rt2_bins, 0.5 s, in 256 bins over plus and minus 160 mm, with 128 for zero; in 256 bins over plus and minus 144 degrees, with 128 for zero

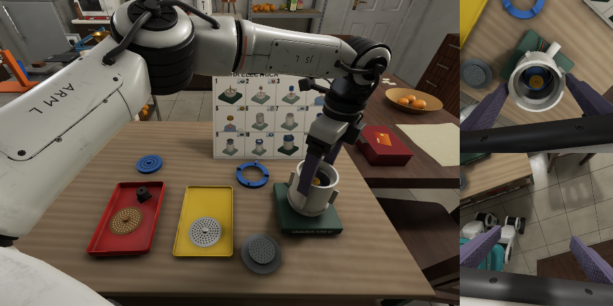R 301 -322 403, 0 0 -100, 0 -100 0, 128. L 545 12 142, 0 0 -100, 95 -31 0, 107. Base. Head 27 41. Camera 145 38 509, 67 34 -66, 45 -89 0

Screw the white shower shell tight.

0 128 128 128 128 128 128 0 128 128 127 128 128 118 89 128 128 128 128 128
